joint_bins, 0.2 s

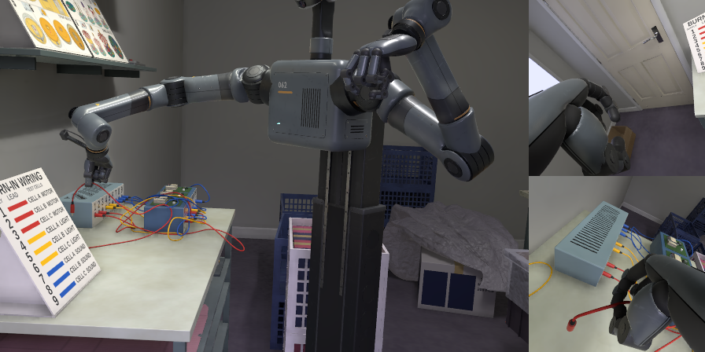R joints 51 73 -61 73 -119 100 -26, 519 -498 982, 18 -15 -97, -75 -67 -4, 0, tips 17 40 106, 24 49 108, 6 45 63, -14 43 56. L joints -7 56 56 136 81 -99 13, 392 440 1296, 20 -2 -98, -97 11 -20, 10, tips 18 -28 107, 26 -65 109, 6 -44 75, -13 -40 67. Torso joints 769. Base. Camera 1235 1110 1307, -66 -74 -16, -75 66 4

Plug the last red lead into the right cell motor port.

129 125 124 132 117 114 114 0 128 128 128 128 128 128 128 128 128 128 128 128 128 128 128 128 128 128 128 27 128 128 128 128 128 128 128 128 128 128 128 128 128 128 128 128
